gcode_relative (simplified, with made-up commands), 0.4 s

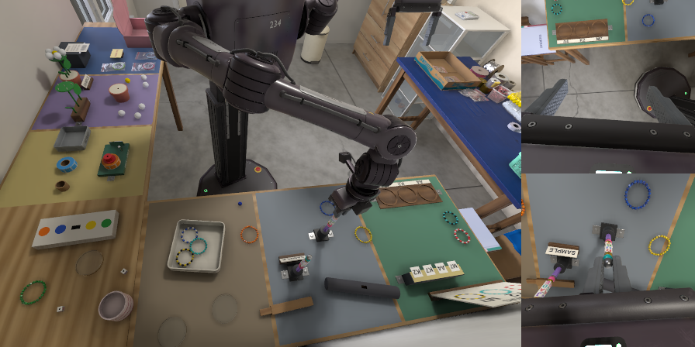R 581 35 191, 0 0 -100, 12 99 0, 12. L 285 422 456, 41 -14 -90, -48 -88 -8, 110. Base. Camera 705 -348 794, -46 33 -82, 48 87 8

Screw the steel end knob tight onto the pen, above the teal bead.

T1 G91 G1 X0.1 Y-0.3 Z-0.7 A0.1 B-0.4 C-4.5 S26.8
